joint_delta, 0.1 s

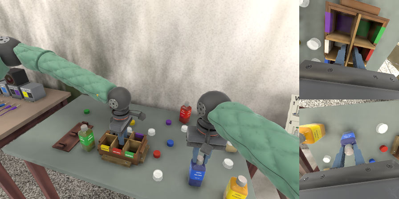R joints 11 105 -3 127 106 -87 26, 521 -518 125, 0 0 -100, -15 99 0, 24. L joints 112 8 -104 108 -73 74 4, 579 -204 61, 0 0 -100, -100 1 0, 20. Torso joints 459. Camera 135 -451 556, 83 24 -50, 29 -96 2

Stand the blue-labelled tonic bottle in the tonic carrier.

R501500500500500500500492 L506502508498508508498500
